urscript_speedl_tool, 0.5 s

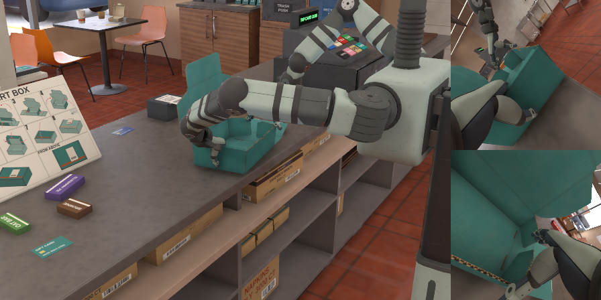R 123 644 1721, 0 100 1, -77 0 64, 81, tips 13 -28 93, 18 106 93, 3 107 94, -10 108 91. L -32 688 1511, 6 99 12, -53 14 -84, 6, tips 14 -30 104, 18 -49 104, 4 -48 105, -10 -47 102. Base. Camera 1654, -1 39 92, 100 2 0

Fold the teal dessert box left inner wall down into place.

speedl(in_tool([0.028, 0.018, -0.079, 0.00, 0.00, -0.52]), a=5) # right
rq_move(0) # right
set_thumb([0.000, 0.000, 0.000]) # right
set_index([0.000, 0.000, 0.000]) # right
set_middle([0.000, 0.000, 0.000]) # right
set_ring([0.000, 0.000, 0.000]) # right
speedl(in_tool([0.001, 0.000, 0.000, 0.00, 0.00, 0.00]), a=5) # left
rq_move(255) # left
set_thumb([0.002, 0.001, 0.001]) # left
set_index([0.000, 0.000, 0.000]) # left
set_middle([0.000, 0.000, 0.000]) # left
set_ring([0.000, 0.000, 0.000]) # left
set_base([0.000, 0.000, 0.000])
